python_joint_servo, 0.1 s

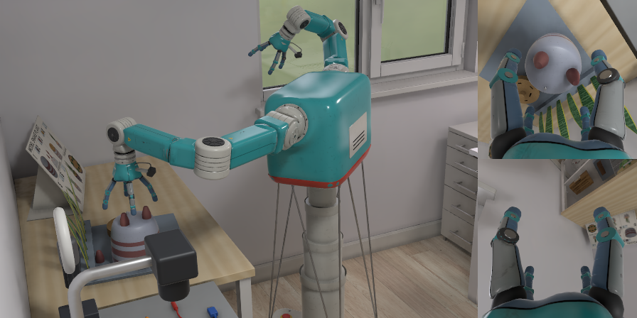R joints 97 91 -35 139 105 -98 29, 329 -278 434, 64 1 -76, 53 72 46, 126, tips 0 -73 123, 72 0 123, 0 72 123, -72 0 123. L joints 15 92 -5 93 92 -97 -38, 371 586 198, 1 2 -100, -70 71 0, 126, tips 0 70 124, 72 0 123, 0 -70 124, -70 0 124. Torso joints 436. Base. Camera -674 1853 920, 44 -82 -35, -89 -46 -5
right.servo_j([1.696, 1.591, -0.612, 2.426, 1.839, -1.714, 0.515])
right.gripper.move(0.126)
right.move_thumb(0.000, -0.073, 0.123)
right.move_index(0.072, 0.000, 0.123)
right.move_middle(0.000, 0.072, 0.123)
right.move_ring(-0.072, 0.000, 0.123)
left.servo_j([0.270, 1.605, -0.092, 1.623, 1.604, -1.698, -0.665])
left.gripper.move(0.126)
left.move_thumb(0.000, 0.070, 0.124)
left.move_index(0.072, 0.000, 0.123)
left.move_middle(0.000, -0.070, 0.124)
left.move_ring(-0.070, 0.000, 0.124)
torso.move(0.436)
base.move(0.000, 0.000, 0.000)

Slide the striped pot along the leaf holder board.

left.servo_j([0.267, 1.609, -0.086, 1.653, 1.612, -1.700, -0.633])
left.move_thumb(0.000, 0.073, 0.123)
left.move_index(0.073, 0.000, 0.123)
left.move_middle(0.000, -0.073, 0.124)
left.move_ring(-0.073, 0.000, 0.124)
